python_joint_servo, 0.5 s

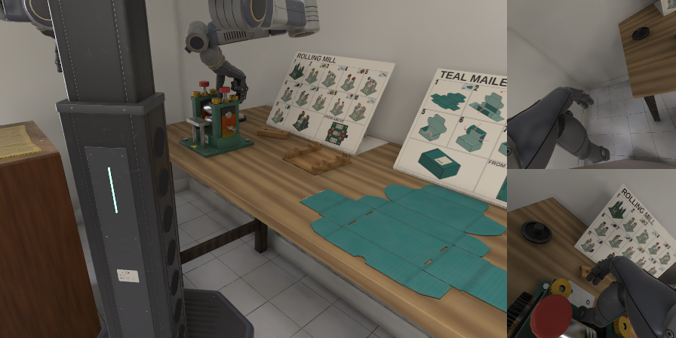R joints 25 83 -105 118 51 -110 138, 395 -137 139, 2 -4 -100, 70 -71 4, 47, tips 15 15 124, 24 76 125, 6 77 126, -10 41 58, -22 41 53. L joints 106 93 -85 115 103 -57 -14, 372 376 242, 0 0 -100, -94 34 0, 84, tips 15 3 124, 24 -96 126, 7 -96 125, -10 -40 66, -22 -40 59. Torso joints 581. Base. Camera -750 -331 411, 91 10 -41, 11 -99 0
right.servo_j([0.440, 1.449, -1.840, 2.055, 0.890, -1.923, 2.401])
right.gripper.move(0.047)
right.move_thumb(0.015, 0.015, 0.124)
right.move_index(0.024, 0.076, 0.125)
right.move_middle(0.006, 0.077, 0.126)
right.move_ring(-0.010, 0.041, 0.058)
right.move_little(-0.022, 0.041, 0.053)
left.servo_j([1.858, 1.631, -1.489, 2.000, 1.804, -0.992, -0.243])
left.gripper.move(0.084)
left.move_thumb(0.015, 0.003, 0.124)
left.move_index(0.024, -0.096, 0.126)
left.move_middle(0.007, -0.096, 0.125)
left.move_ring(-0.010, -0.040, 0.066)
left.move_little(-0.022, -0.040, 0.059)
torso.move(0.581)
base.move(0.000, 0.000, 0.000)

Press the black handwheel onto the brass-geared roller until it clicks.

right.servo_j([0.433, 1.519, -1.815, 2.062, 0.964, -1.911, 2.404])
right.gripper.move(0.037)
right.move_thumb(0.015, 0.023, 0.124)
right.move_index(0.024, 0.073, 0.125)
right.move_middle(0.006, 0.073, 0.125)
right.move_ring(-0.010, 0.040, 0.065)
right.move_little(-0.021, 0.039, 0.058)
left.servo_j([1.858, 1.632, -1.486, 1.999, 1.807, -0.994, -0.243])
left.gripper.move(0.083)
left.move_middle(0.006, -0.096, 0.125)
left.move_little(-0.021, -0.040, 0.059)
